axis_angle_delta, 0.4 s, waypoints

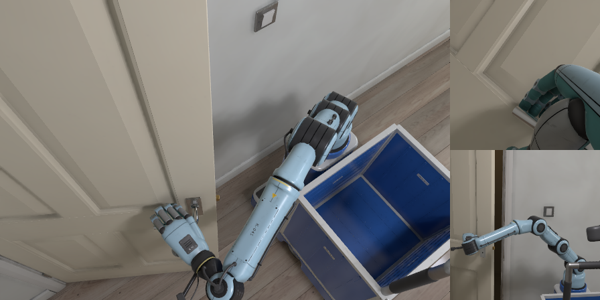R 191 770 1007, 67 6 -74, 74 6 67, 57, tips 18 19 148, 25 92 149, 5 94 149, -15 93 145, -31 96 130. Camera -151 809 2071, 37 -27 -89, -58 -82 1

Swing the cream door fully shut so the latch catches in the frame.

position: 4.2 -3.5 -5.2; rotation: -0.89 0.45 0.07 6.8; gripper: 4.3; thumb: -0.1 0.7 0.0; index: 0.0 -0.5 0.0; middle: 0.0 -0.8 0.0; ring: 0.0 -0.7 0.0; little: -0.2 -0.8 0.0
